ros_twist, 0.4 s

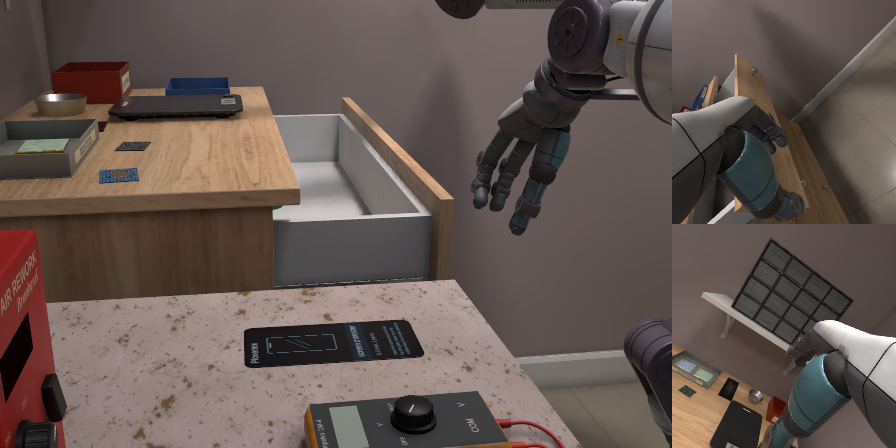R 673 -317 1266, 48 0 -88, 88 0 48, 119, tips 21 -14 152, 30 130 154, 6 130 155. L 526 86 804, 28 0 -96, 0 100 0, 73, tips 21 -11 153, 30 -104 155, 6 -104 155. Camera 869 930 1083, -14 -94 -32, -99 15 0

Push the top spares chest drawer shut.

right_twist: {linear: {x: 0.000, y: -0.001, z: 0.000}, angular: {x: 0.00, y: 0.00, z: 0.00}}
right_gripper: {position: 0.119}
right_thumb: {thumb_x: 0.000, thumb_y: 0.000, thumb_z: 0.000}
right_index: {index_x: 0.000, index_y: 0.000, index_z: 0.000}
right_middle: {middle_x: 0.000, middle_y: 0.000, middle_z: 0.000}
left_twist: {linear: {x: 0.060, y: -0.116, z: -0.042}, angular: {x: 0.00, y: -0.12, z: 0.01}}
left_gripper: {position: 0.073}
left_thumb: {thumb_x: 0.000, thumb_y: 0.000, thumb_z: 0.000}
left_index: {index_x: 0.000, index_y: 0.000, index_z: 0.000}
left_middle: {middle_x: 0.000, middle_y: 0.000, middle_z: 0.000}
